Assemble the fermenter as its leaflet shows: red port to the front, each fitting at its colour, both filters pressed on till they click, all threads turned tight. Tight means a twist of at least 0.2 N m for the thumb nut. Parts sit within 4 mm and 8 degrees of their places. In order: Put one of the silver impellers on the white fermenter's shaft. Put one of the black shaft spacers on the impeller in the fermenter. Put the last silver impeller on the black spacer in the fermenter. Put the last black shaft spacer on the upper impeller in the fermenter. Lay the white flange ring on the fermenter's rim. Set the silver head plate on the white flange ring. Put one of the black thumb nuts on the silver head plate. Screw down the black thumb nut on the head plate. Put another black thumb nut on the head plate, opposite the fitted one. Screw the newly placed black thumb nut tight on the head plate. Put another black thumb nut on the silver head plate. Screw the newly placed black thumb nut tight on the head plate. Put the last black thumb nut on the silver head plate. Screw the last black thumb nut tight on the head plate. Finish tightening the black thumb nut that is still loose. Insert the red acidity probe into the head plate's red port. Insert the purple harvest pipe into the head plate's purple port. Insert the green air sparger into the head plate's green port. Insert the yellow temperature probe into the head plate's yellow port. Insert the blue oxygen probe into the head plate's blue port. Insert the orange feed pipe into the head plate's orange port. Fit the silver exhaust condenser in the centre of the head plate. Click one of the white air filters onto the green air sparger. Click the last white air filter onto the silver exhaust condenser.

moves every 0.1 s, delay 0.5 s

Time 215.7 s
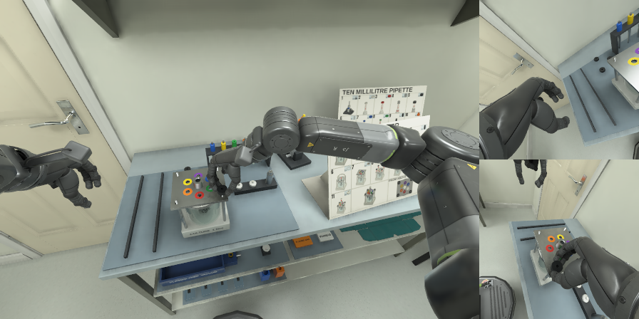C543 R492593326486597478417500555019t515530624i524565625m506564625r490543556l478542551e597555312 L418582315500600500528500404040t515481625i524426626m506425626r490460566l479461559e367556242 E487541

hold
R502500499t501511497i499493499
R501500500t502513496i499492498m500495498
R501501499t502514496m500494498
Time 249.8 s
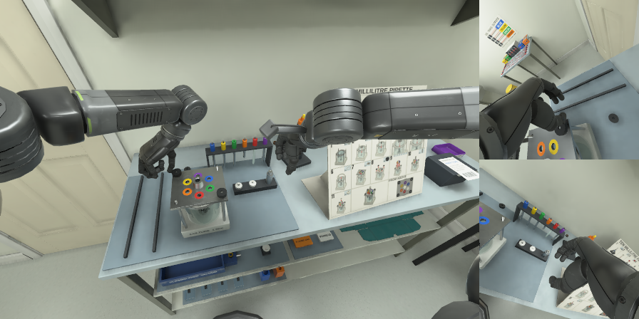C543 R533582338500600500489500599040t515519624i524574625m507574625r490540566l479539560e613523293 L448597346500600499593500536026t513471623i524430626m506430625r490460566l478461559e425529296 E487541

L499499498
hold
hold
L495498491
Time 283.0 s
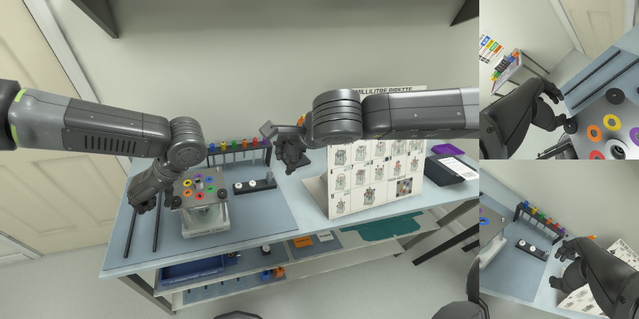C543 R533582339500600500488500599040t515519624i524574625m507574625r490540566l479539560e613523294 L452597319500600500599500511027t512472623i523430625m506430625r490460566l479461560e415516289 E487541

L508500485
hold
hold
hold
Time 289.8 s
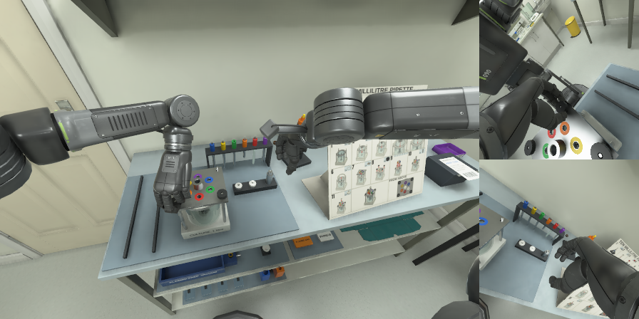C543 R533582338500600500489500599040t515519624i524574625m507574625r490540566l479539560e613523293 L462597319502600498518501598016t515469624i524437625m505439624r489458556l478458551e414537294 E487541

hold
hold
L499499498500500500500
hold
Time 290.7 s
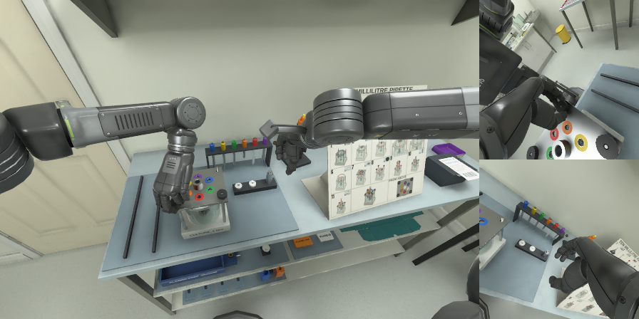C543 R533582338500600500489500599040t515519624i524574625m507574625r490540566l479539560e612523293 L462597319502600498529501596016t515469624i524436625m505440624r489458556l478458551e417534294 E487541

Lt499501500i500498500m500498500
Lt498501499i500498500m500497500
Lt499501499i500497500m500497500
Lt499505500i500495500m500494501r500501502l500501501
Li499497500m501494501r501503503l501503503
Lr500502506l501502505
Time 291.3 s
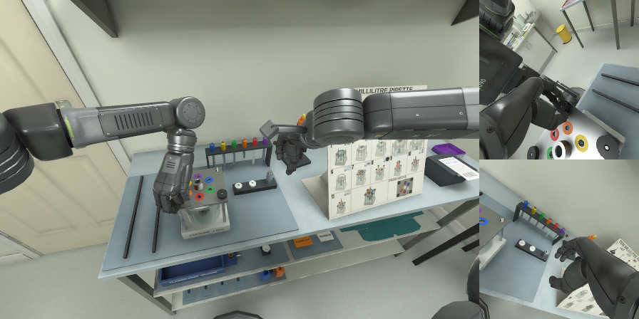C543 R533582338500600500489500599040t515519624i524574625m507574625r490540566l479539560e613523293 L463597319502600498529502596020t516472624i525435625m505439624r489458556l478458551e416534294 E487541

Lt500501500r500501504l500500504
Lr500500503l500500503
Lt500499500r500500502
Lr500500502l500500502
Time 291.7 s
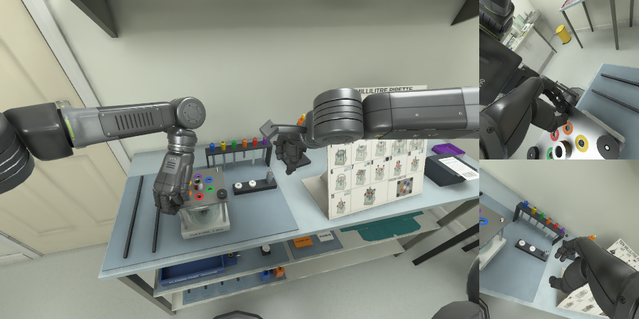C543 R533582338500600500489500599040t515519624i524574625m507574625r490540566l479539560e612523293 L462597319502600498529501596028t515475624i525430625m505434624r490458557l478459552e417534295 E487541

L499499499501499500500t500502500i500498500m500497500r500500502l501500502
L499499499501482501500r500500502
L499499499500460501500r500500502e479503492
L498499499499446500500l500500501
Re500500500 L497499499500441500500e462500480
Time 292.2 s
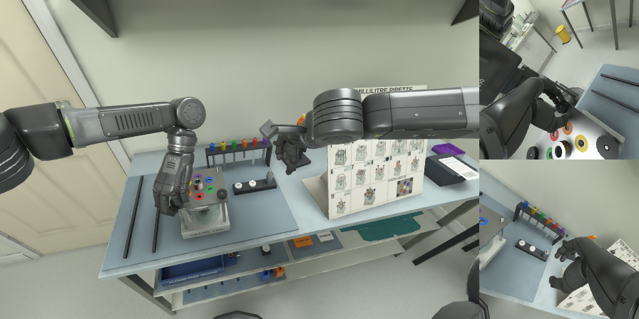C543 R533582338500600500489500599040t515519624i524574625m507574625r490540566l479539560e612523293 L462597319502600498529501596031t515477624i524430625m506431625r490460563l478461557e417534295 E487541

L498499498500440500500e460496475
L499498498500439500500
L500498497499440499500e459492466
L499498498499440499500
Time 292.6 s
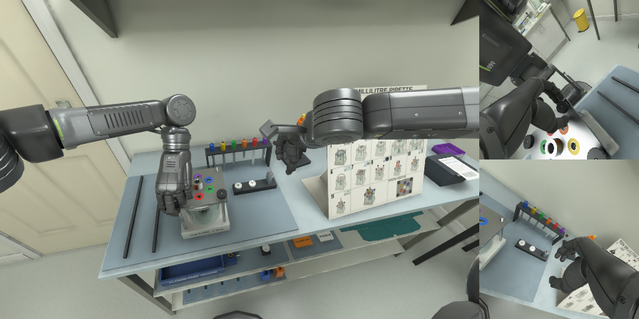C543 R533582338500600500489500599040t515519624i524574625m507574625r490540566l479539560e612523293 L462597320501600499495501600036t515478624i524428625m506428625r490460565l479461559e413535293 E487541

L499498498500440500500e468481462
L499499498500440500500e476473463
L500498498500444499500
L501498498500449499500e506451478
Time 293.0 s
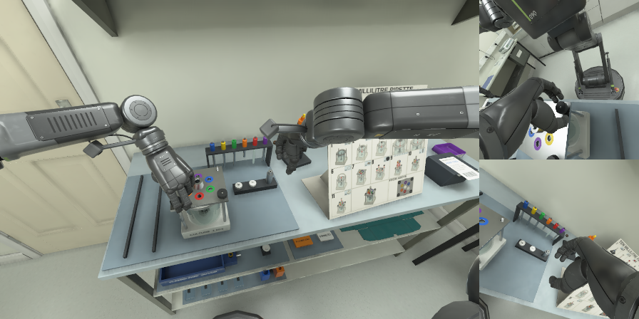C543 R533582338500600500488500599040t515519624i524574625m507574625r490540566l479539560e613523293 L462597319500600500424500565036t515478624i524428625m506428625r490460566l479461560e398534284 E487541

L502498498501457500500
L501498499501468500500
L500499499500478500500e531458497
L499499499500484500500e521476499
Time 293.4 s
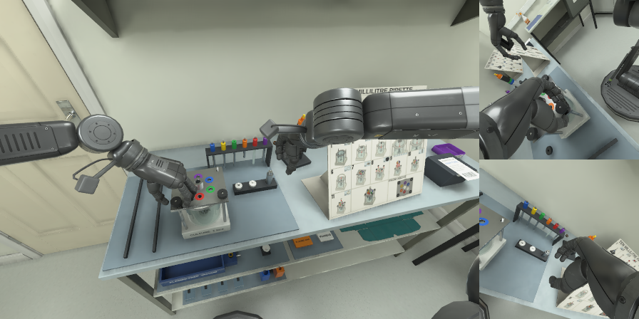C543 R533582338500600500489500599040t515519624i524574625m507574625r490540566l479539560e613523294 L462597319500600498402500480036t515478624i524428625m506428625r490460566l479461560e385523268 E487541

L499499499500486500500e511487499
L499499499500485500500e506493499
L499499499499485500500
L500499499500485500500
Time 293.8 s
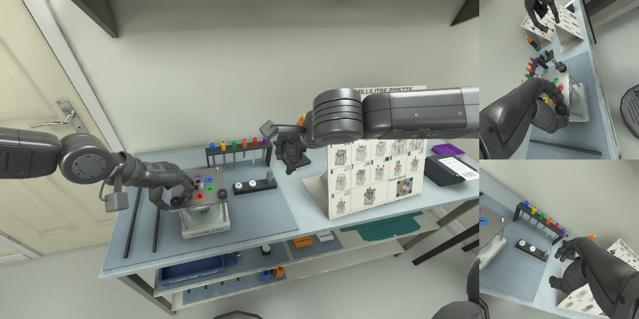C543 R533582339500600500489500599040t515519624i524574625m507574625r490540566l479539560e613523294 L462597319501600499420501440036t515478624i524428625m506428625r490460566l479461560e392506265 E487541

L500499499500481500500e480523502
L500499499500470500500e476536508
L499499500500460500500e488532515
L498498501500466500500
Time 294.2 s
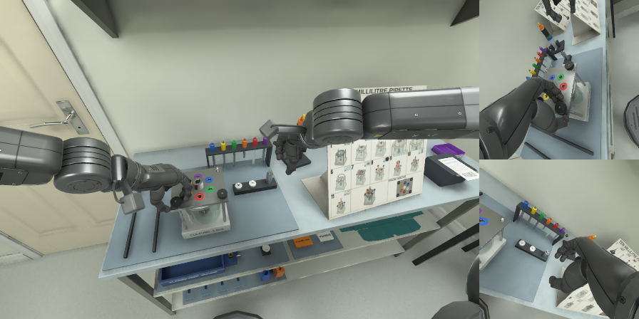C543 R533582338500600500489500599040t515519624i524574625m507574625r490540566l479539560e613523294 L462597319501600499434500425036t515478624i524428625m506428625r490460566l479461560e398499264 E487541

L500498500500482500500
hold
hold
hold
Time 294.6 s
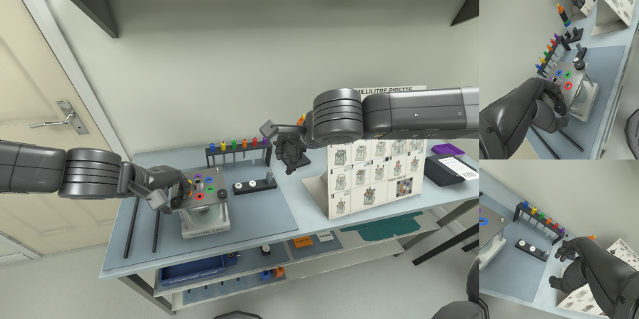C543 R533582339500600500489500599040t515519624i524574625m507574625r490540566l479539560e613523294 L462597319501600499462499407036t515478624i524428625m506428625r490460566l479461560e392507265 E487541

L497488504500501500500t500505500i500495500m500495500
L495478512500502500500t500509500i500491500m500491500
L492479528501506500500e495501495
L488489542500510500500e493515504
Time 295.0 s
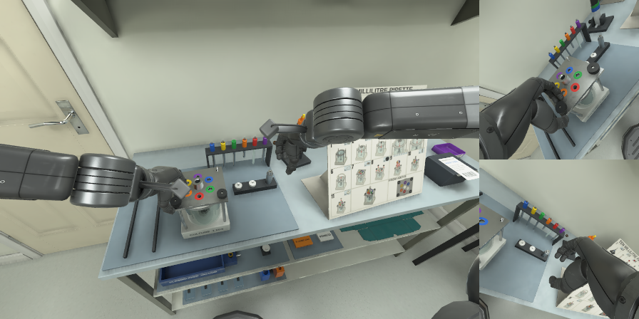C543 R533582338500600500489500599040t515519624i524574625m507574625r490540566l479539560e612523293 L462597319501600499485499401036t515478624i524428625m506428625r490460566l479461560e392511269 E487541

L484498551500513501500e496518510
L483501554500515500500e501518514
L484506555501516500500e504521518
L484513553501516500500e505529522
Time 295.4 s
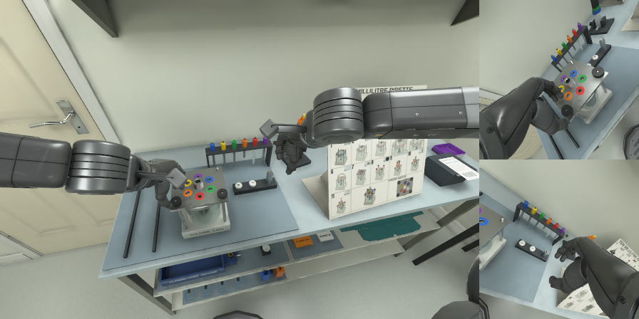C543 R533582338500600500489500599040t515519624i524574625m507574625r490540566l479539560e613523294 L461591322501600499483499401048t515484624i524422625m506422625r490460566l479461560e392509267 E487541

L486525547502517501500e506538525
L487535541502518501500e507547526
Re500500500 L490546531501517500500e507551522
L492552522501515500500
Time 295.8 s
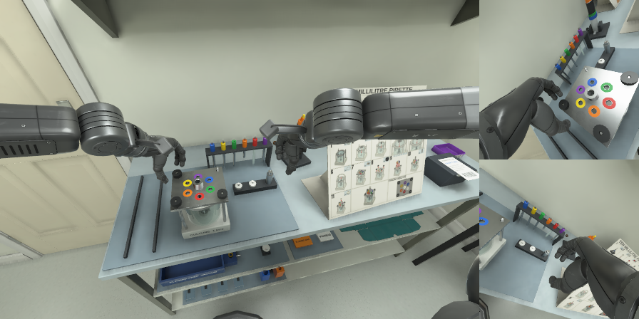C543 R533582338500600500489500599040t515519624i524574625m507574625r490540566l479539560e613523293 L456591343501600498465499406053t515487624i524419625m506419625r490460566l479461560e391515270 E487541

L495556514501515500500
L496556509501514501500
L498549504501512501500
L499538501501509500500e509530504
